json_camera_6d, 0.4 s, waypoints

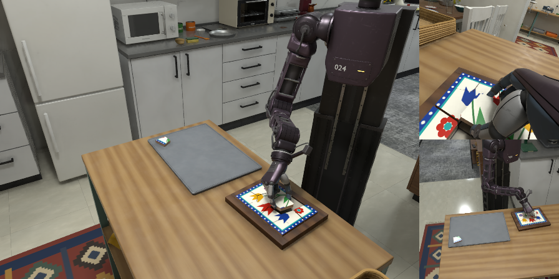R 213 183 940, 27 96 10, -84 28 -47, 31, tips 13 9 104, 13 68 106, 6 38 53, -9 35 47, -18 35 43. Base. Camera 683, -2 -87 -50
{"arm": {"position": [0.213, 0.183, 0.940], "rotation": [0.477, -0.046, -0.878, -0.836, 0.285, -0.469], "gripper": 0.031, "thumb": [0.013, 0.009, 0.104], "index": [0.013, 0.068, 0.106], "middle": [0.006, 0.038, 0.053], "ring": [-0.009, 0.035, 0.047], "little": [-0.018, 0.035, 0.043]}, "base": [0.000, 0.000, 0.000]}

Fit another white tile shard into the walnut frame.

{"arm": {"position": [0.214, 0.185, 0.942], "rotation": [0.476, -0.046, -0.878, -0.836, 0.285, -0.468], "gripper": 0.016, "thumb": [0.013, 0.019, 0.104], "index": [0.014, 0.058, 0.104], "middle": [0.006, 0.038, 0.053], "ring": [-0.009, 0.035, 0.047], "little": [-0.018, 0.035, 0.043]}, "base": [0.000, 0.000, 0.000]}
